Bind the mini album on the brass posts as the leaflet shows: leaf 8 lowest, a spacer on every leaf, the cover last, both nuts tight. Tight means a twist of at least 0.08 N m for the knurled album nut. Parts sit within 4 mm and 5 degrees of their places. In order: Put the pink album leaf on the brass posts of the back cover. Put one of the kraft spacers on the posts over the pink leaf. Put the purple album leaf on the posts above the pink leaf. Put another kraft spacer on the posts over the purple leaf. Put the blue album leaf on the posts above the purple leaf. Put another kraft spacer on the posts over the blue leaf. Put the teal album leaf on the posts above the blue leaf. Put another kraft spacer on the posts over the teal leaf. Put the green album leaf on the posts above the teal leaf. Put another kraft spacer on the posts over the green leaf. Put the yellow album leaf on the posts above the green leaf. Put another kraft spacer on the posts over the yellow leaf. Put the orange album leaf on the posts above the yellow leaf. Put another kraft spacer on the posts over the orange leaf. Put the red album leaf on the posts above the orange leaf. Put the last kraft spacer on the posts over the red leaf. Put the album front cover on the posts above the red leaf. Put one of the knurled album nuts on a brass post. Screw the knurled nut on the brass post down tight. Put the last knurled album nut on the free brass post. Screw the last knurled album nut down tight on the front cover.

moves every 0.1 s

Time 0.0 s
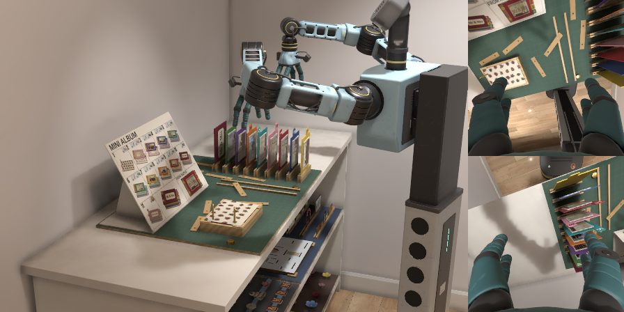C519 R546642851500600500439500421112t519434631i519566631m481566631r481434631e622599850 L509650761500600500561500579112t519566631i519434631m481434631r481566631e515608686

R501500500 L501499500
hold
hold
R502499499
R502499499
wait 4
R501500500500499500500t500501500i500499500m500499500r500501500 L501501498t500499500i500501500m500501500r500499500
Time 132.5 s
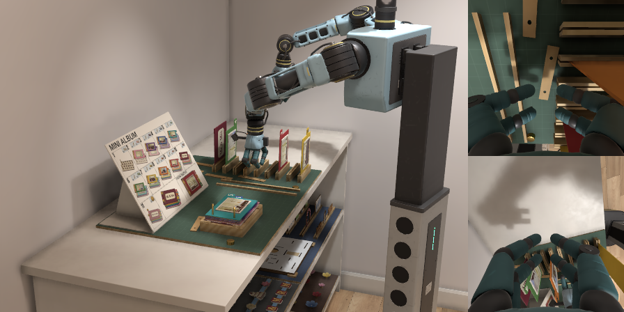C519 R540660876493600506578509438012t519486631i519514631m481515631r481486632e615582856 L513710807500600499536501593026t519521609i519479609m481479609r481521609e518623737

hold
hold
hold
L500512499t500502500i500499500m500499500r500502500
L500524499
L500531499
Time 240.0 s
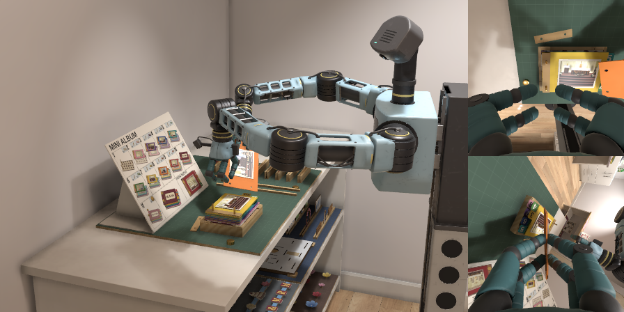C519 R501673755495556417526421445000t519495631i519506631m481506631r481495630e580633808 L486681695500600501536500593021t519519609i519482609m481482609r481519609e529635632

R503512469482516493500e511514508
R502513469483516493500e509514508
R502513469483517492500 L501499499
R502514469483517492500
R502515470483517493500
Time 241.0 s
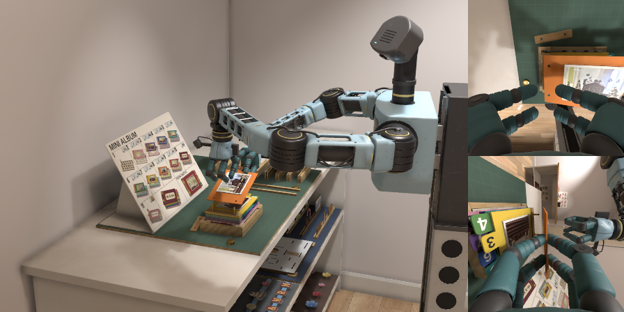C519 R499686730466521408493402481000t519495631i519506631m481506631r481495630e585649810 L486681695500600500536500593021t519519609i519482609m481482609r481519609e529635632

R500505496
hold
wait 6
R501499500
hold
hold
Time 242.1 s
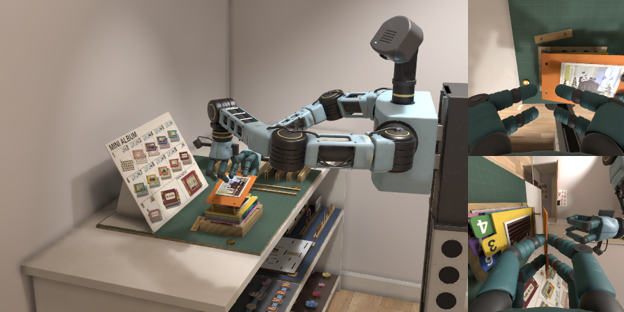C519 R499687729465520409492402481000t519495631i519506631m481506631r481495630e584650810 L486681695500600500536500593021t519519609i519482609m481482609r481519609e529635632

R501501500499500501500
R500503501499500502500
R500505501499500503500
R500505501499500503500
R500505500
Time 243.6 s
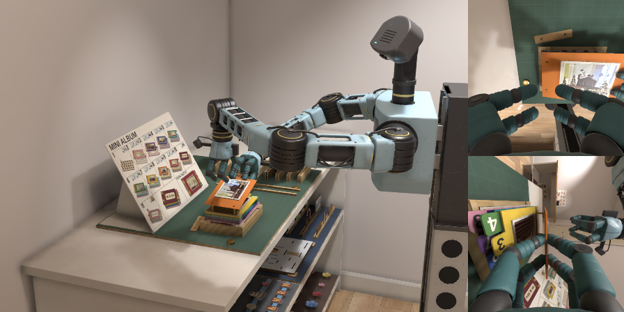C519 R498691730465519408495402482000t519495631i519506631m481506631r481495630e584653809 L486680695500600500536500593021t519519609i519482609m481482609r481519609e529635632

R499500498502500500500
R501500499
R503500499
R502500500501500500500
R500500501
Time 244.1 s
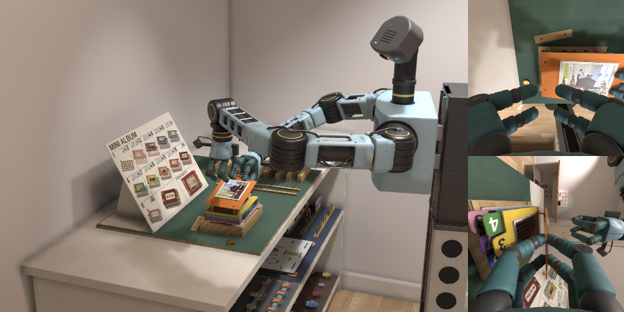C519 R498691730465520409495402480000t519495631i519506631m481506631r481495630e584653809 L486680695500600500536500593021t519519609i519482609m481482609r481519609e529635632

R501500501501500500500
R502500500
R502500499501500500500
R500500499501500499500
R500501499502500499500
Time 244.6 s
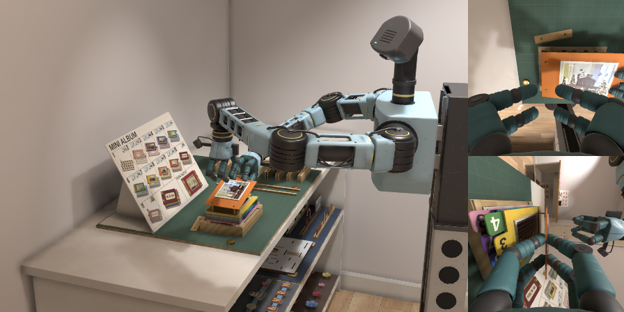C519 R498692730465521409494402480000t519495631i519506631m481506631r481495630e584652809 L486680695500600500536500593021t519519609i519482609m481482609r481519609e529635632

R500503498
R501505498
R501506499
hold
hold
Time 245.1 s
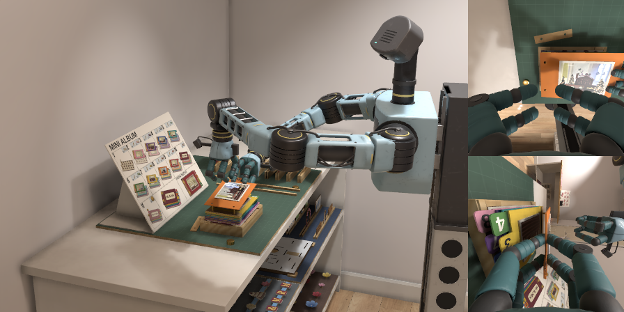C519 R498694730465522409494402479000t519495631i519506630m481506631r481494630e583653808 L486681695500600500536500593021t519519609i519482609m481482609r481519609e529635632

R501500499
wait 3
R501496500r500535472
R501492500
R501489500
R502488500
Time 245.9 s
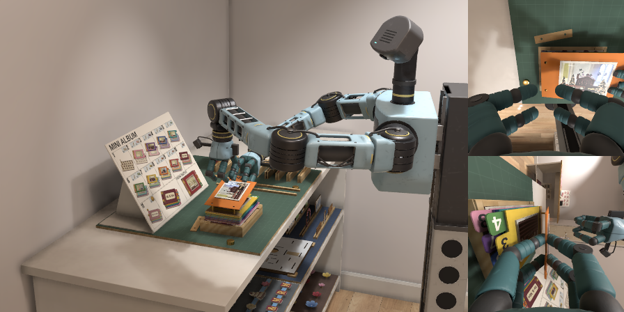C519 R498692730465522409494403478000t519495631i519506630m481506631r481495630e583652809 L486681695500600500536500593021t519519609i519482609m481482609r481519609e529635632

R502488500
R502488500
R501491500
hold
hold
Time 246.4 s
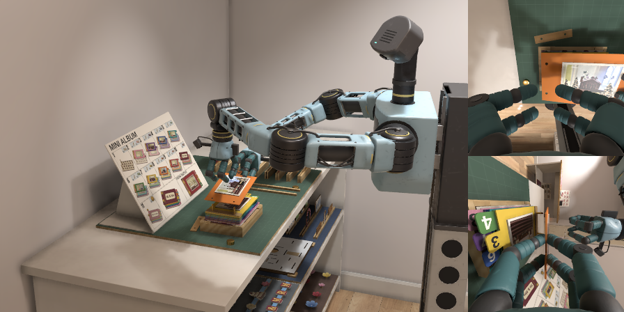C519 R499688730465523409494403478000t519495631i519506630m481506631r481495630e584650810 L486680695500600500536500593021t519519609i519482609m481482609r481519609e529635632

hold
hold
R501501499
R501503499499500500500
R501504499
R501505499
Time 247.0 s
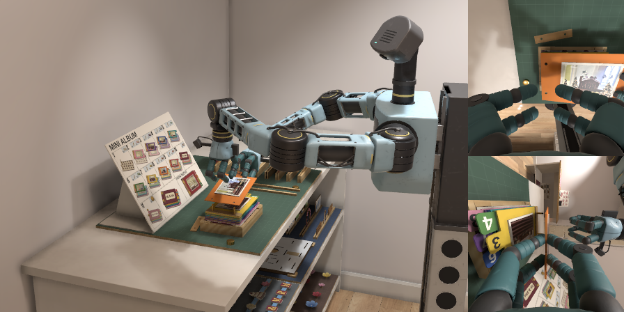C519 R499689730465522409494402479000t519495631i519506630m481506631r481495630e584650809 L486681695500600500536500593021t519519609i519482609m481482609r481519609e529635632

R501505499
R502505499
R502505499
R502505499
R501504500
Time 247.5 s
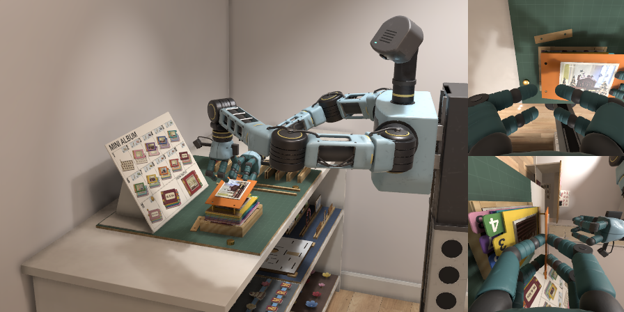C519 R499691730465522409494402479000t519495631i519506630m481506631r481495630e584652809 L486681695500600500536500593021t519519609i519482609m481482609r481519609e529635632

R500502501
Rt500524486r500535471
R502500500501500500500
hold
R501500500501500499500
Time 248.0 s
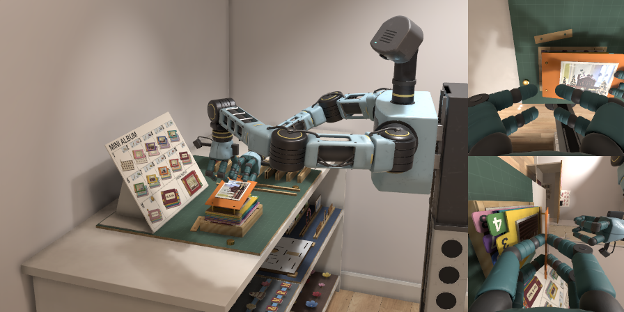C519 R499692730465523409494403478000t519495631i519506630m481506631r481495630e584652809 L486681695500600500536500593021t519519609i519482609m481482609r481519609e529635632

R500500499
R500500498
R502500497501500500500
R502500497
R501500498501501500500
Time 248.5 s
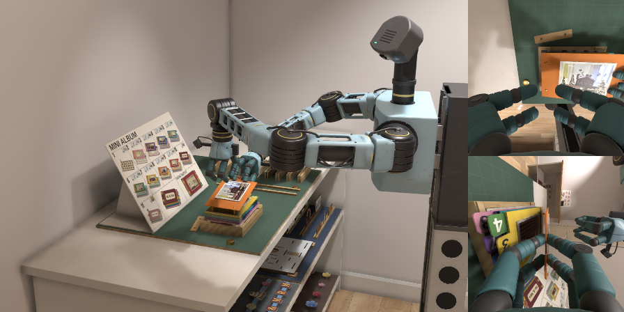C519 R499692730465524409493403477000t519495631i519506630m481506631r481495630e584651809 L486681696500600500536500593021t519519609i519482609m481482609r481519609e529635632

R499500500
R500500500501500500500
R502500499
R501500500501500500500
R500500500
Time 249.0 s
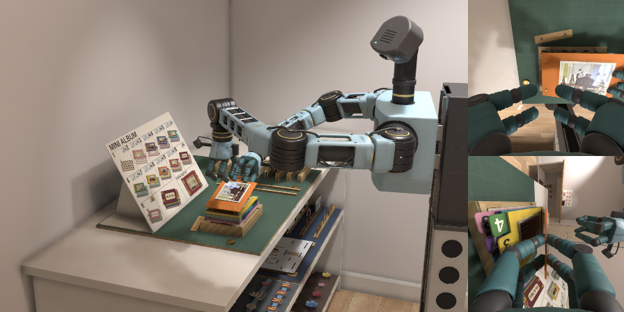C519 R499693730465525410493403476000t519495631i519506630m481506631r481495630e583651809 L486681695500600500536500593021t519519609i519482609m481482609r481519609e529635632

R500500500501500499500
R502500499
R502502499501500500500
R501503499501500500500
R500505499
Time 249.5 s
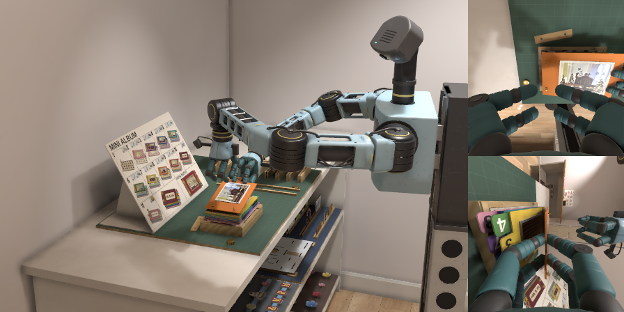C519 R499694730465526410492403475000t519495631i519506630m481506631r481495630e583651809 L486681695500600500536500593021t519519609i519482609m481482609r481519609e529635632

R500505499501500500500
hold
hold
hold
R501500498
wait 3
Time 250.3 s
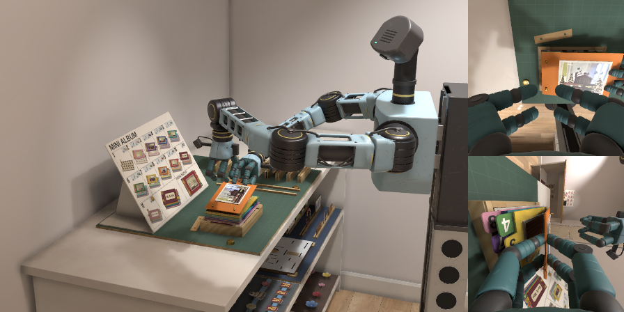C519 R499695730465526410492404475000t519495631i519506630m481506631r481495630e583652808 L486680696500600500536500593021t519519609i519482609m481482609r481519609e529635632

R500501498505500498500t500518491i500471480m500472481r500527481
R500502498509500497500t500505498i500491496m500491496r500509496
R501502499512500496500t500499500i500501500m500501500r500499500
R502503501512500496500t500497500i500503500m500504500r500497500
R503504506509500496500t500494500i500505500m500505500r500495500
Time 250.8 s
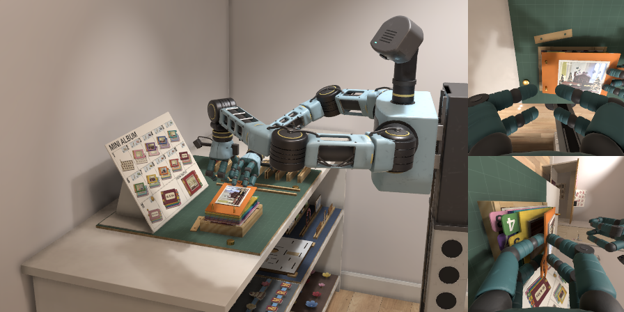C519 R499696730467539414488408463001t519491632i519509631m481508631r481491631e581646808 L486681695500600500536500593021t519519609i519482609m481482609r481519609e529635632

R505506511t500494499i500506500m500506500r500495500
R507505516t500496499m500504500r500495500
R508503519i500502500m500502500r500497500
R509498522502500500500r500499500
R510492522504500499500t500501500
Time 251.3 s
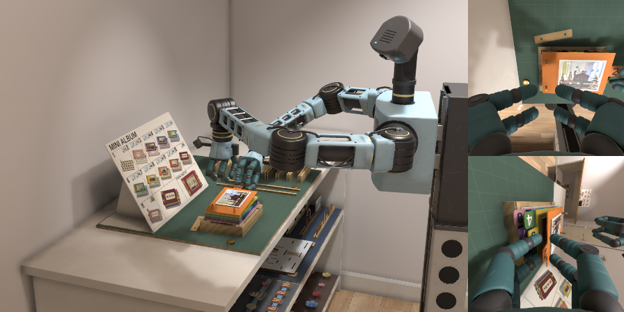C519 R502698738468543416486409460010t519487631i519513631m481513631r481486631e584644811 L486681696500600500536500593021t519519609i519482609m481482609r481519609e529635632

R508485517508500497500
R505481510510500496500
R503478506512500495500r500502500
R502479503512500495500
R502485502509500497500r500501500
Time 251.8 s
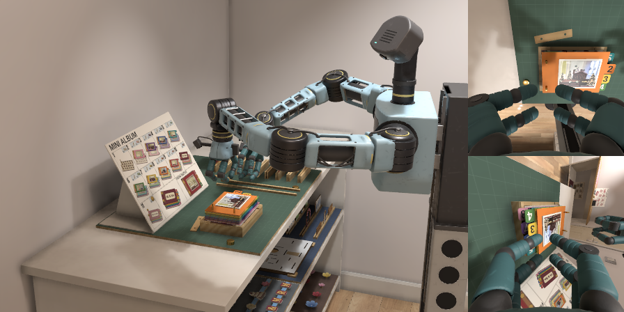C519 R503690742470556423481417447009t519488631i519513631m481513631r481487631e587633812 L486681695500600500536500593021t519519609i519482609m481482609r481519609e529635632

hold
R501497500
hold
hold
R503486504503496501500t500498500i500501500m500502500r500498500 L494505491498495501500t500504500i500495500m500495500r500504500
R504473509505491503500e501484498 L485510482497491503500
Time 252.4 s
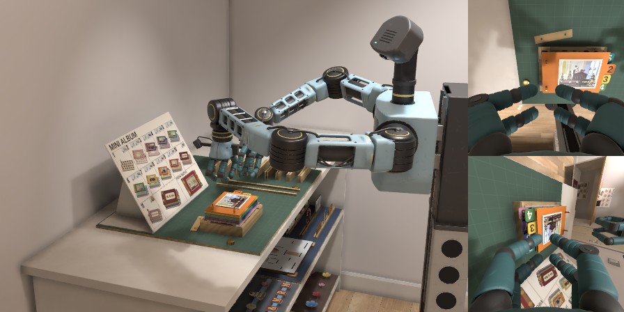C519 R504689743471559424481419444010t519487631i519513631m481513631r481487631e587630812 L485681695500600500535500594022t519520609i519481609m481481609r481519609e529635632

R504465514508486504500 L476517472496486505500
R504466517509483506500 L470521465495482506500
R503472518510481506500 L467523462495480507500
R501479519511480507500 L465524461495480507500
R500485519511479507500 L466523462495481508500
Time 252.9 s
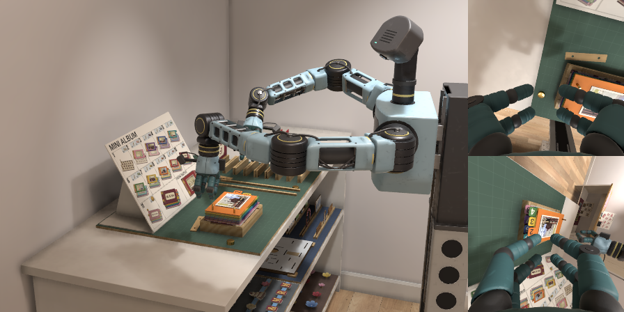C519 R505676750484567427502427432012t519486631i519514631m481515631r481485631e587623811 L472690681493599493511508599030t519523609i519477609m481477609r481523609e529637630

R500489518511479507500 L468522464495482507500
R500491517511479507500 L475517470495485506500
R500491518511480507500 L481512478496489505500
R500492518511480507500 L490507487
R501492518511480507500 L496503494499497502500
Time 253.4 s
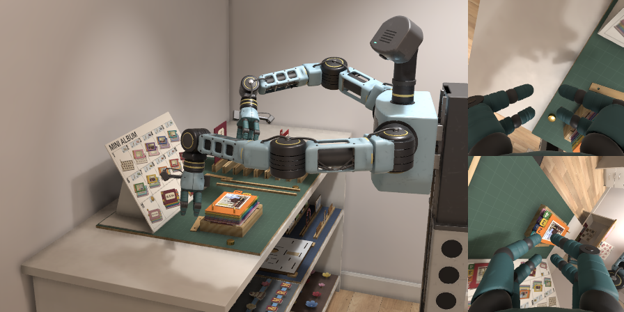C519 R505672759497577436531440426012t519486631i519514631m481515631r481485631e582621807 L461697670489598485490514598030t519523609i519477609m481477609r481523609e529640631

R501492517512479507500
R500491517512479507500
R500491517512479507500
R500491517511480506500
R501492518511480507500
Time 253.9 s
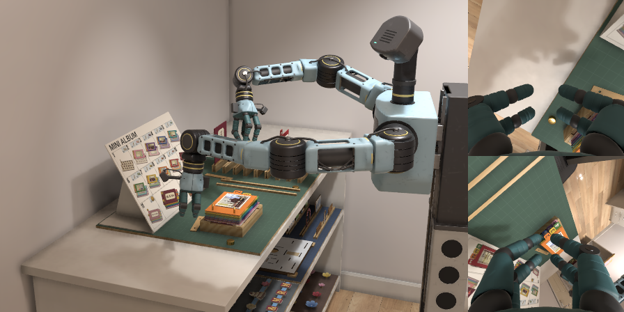C519 R505669767506586450558456431012t519486631i519514631m481515631r481485631e578618803 L461697669488598484489514598030t519523609i519477609m481477609r481523609e529640631

R501492517511480507500
R501492517511480507500
R501491517512480507500
R501491517512480507500
R501492517512480507500
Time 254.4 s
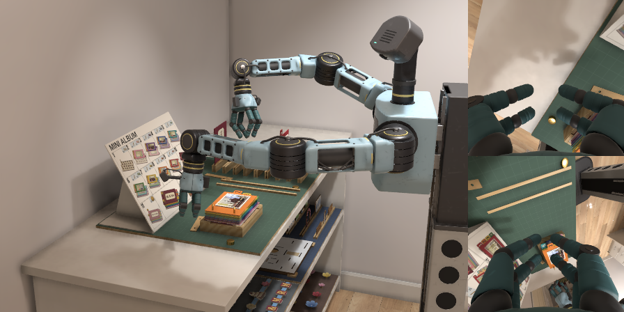C519 R505666775509594467580474446012t519486631i519514631m481515631r481485631e577615800 L461697669488598484489514598030t519523609i519477609m481477609r481523609e529640631

R501492517511480507500
R501492517511480507500
R501492518511480507500e501491496
R502492518511480507500
R502492517511480507500
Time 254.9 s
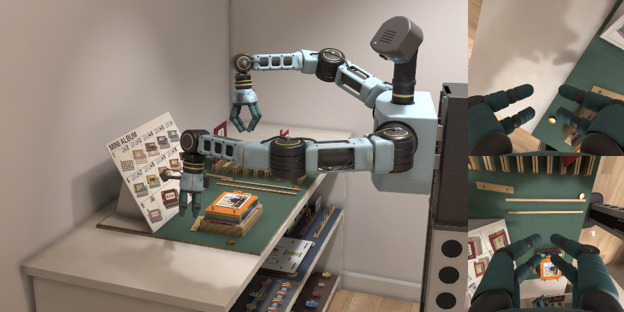C519 R505663783506599485595489470012t519486631i519514631m481515631r481485631e578612799 L461697669488598484489514598030t519523609i519477609m481477609r481523609e529640631

R502492517511480506500
R501493515510483506500
R501494512508486505500
R501496507505491503500
hold
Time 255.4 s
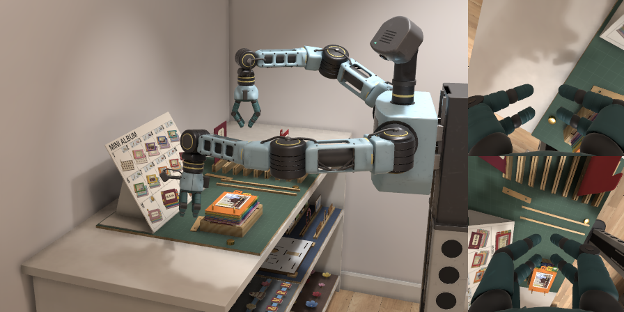C519 R505660790500600499600500493012t519486631i519514631m481515631r481485631e581610800 L461697669488598484489514598030t519523609i519477609m481477609r481523609e529640631

hold
hold
B500500499
B500500490
B499500474
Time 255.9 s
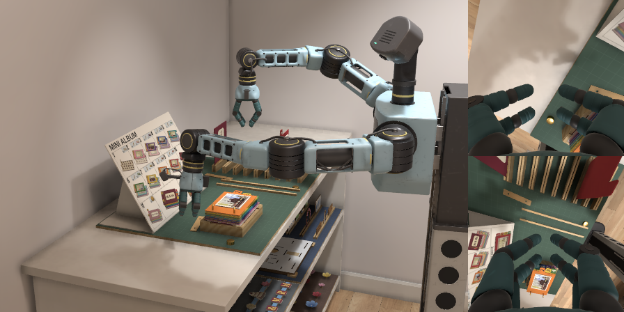C519 R507660792500600500600500492012t519486631i519514631m481515631r481485631e582610801 L460697673488598485491514599030t519523609i519477609m481477609r481523609e528640632

B499501457
B499501445
B499501438
B498500437
B498500442
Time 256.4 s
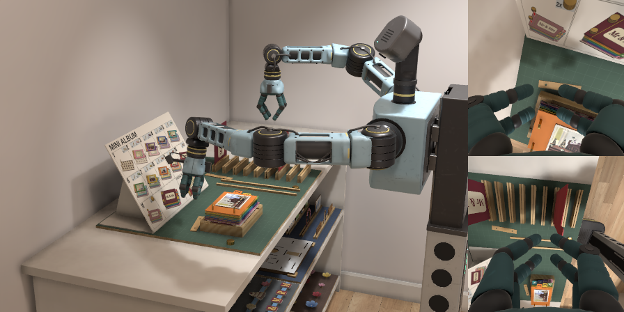C519 R531661815500600500596500471012t519486631i519514631m481515631r481485631e605610807 L461697708485598487512514598030t519523609i519477609m481477609r481523609e519640653

B499500453
B499501470
B500500488
hold
R500499498
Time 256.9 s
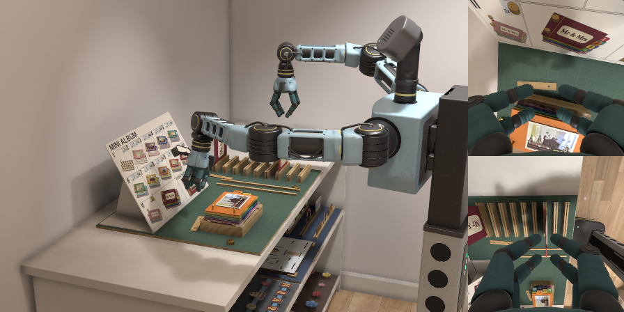C519 R540660821500600500593500464012t519486631i519514631m481515631r481485631e616610809 L462697720484598489519514597030t519523609i519477609m481477609r481523609e516640663

hold
L502499499
hold
hold
hold
R500509498 L501508498
